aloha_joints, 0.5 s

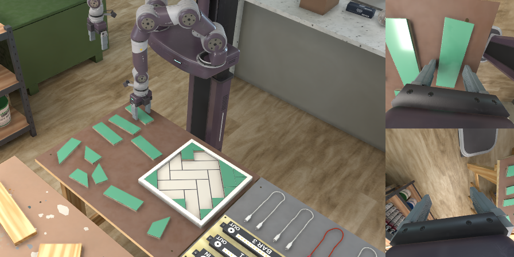R joints 39 15 21 125 0 18 -39, 281 -370 215, 1 -1 -100, 0 100 -1, 94. L joints -36 46 39 95 10 0 118, 310 4 19, 0 0 -100, -100 -2 0, 66. Torso joints 821. Base. Camera 1296 1315 1382, -54 -52 -66, -73 68 6
[-0.636, 0.799, 0.685, 1.660, 0.172, -0.001, 2.054, 0.70, 0.685, 0.263, 0.369, 2.187, -0.003, 0.313, -0.682, 1.00, 0.821, 0.000, 0.000, 0.000]

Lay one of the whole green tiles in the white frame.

[-0.637, 0.811, 0.667, 1.666, 0.171, 0.000, 2.052, 0.57, 0.685, 0.264, 0.369, 2.187, -0.004, 0.313, -0.681, 1.00, 0.821, 0.000, 0.000, 0.000]
